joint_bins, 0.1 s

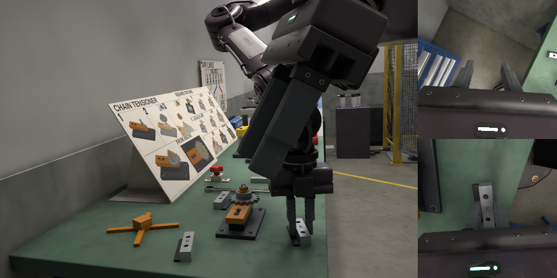R joints 72 3 -119 99 -62 -23 102, 273 25 18, 0 1 -100, -99 12 0, 20. L joints -4 127 -23 137 -24 -13 -48, 412 352 252, 50 0 -87, 0 -100 0, 48. Torso joints 879. Base. Camera 468 627 319, -5 -98 -18, -99 7 -8

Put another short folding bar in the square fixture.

130 129 130 131 125 129 130 18 128 128 128 128 128 128 128 111 128 128 128 128
